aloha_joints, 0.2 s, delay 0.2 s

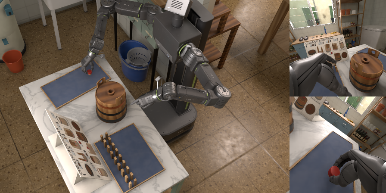R joints 88 54 -106 106 52 -48 71, 564 -199 51, 0 15 -99, 100 2 0, 22, tips 13 18 105, 20 53 105, 6 53 106, -8 34 49, -18 34 44. L joints 111 84 -91 112 105 -60 41, 483 298 291, 1 -54 -84, -100 -2 0, 61, tips 13 11 103, 13 -89 104, 5 -36 63, -9 -34 55, -18 -33 50. Torso joints 661. Base. Camera 1010 1063 1637, -34 -47 -82, -85 52 6
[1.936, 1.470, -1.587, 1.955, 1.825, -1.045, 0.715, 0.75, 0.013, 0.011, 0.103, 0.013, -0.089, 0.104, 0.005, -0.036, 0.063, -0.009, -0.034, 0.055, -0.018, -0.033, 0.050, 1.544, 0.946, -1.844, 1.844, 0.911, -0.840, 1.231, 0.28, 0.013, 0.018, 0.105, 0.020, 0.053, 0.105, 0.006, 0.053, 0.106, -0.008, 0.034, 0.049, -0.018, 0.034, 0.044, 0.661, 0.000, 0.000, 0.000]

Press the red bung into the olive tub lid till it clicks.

[1.939, 1.467, -1.585, 1.951, 1.827, -1.050, 0.715, 0.75, 0.013, 0.010, 0.103, 0.013, -0.089, 0.104, 0.005, -0.036, 0.063, -0.009, -0.034, 0.055, -0.017, -0.032, 0.049, 1.726, 0.885, -1.763, 1.868, 1.123, -1.021, 1.177, 0.09, 0.015, 0.042, 0.097, 0.019, 0.043, 0.101, 0.005, 0.040, 0.100, -0.008, 0.034, 0.048, -0.018, 0.035, 0.044, 0.658, 0.000, 0.000, 0.000]
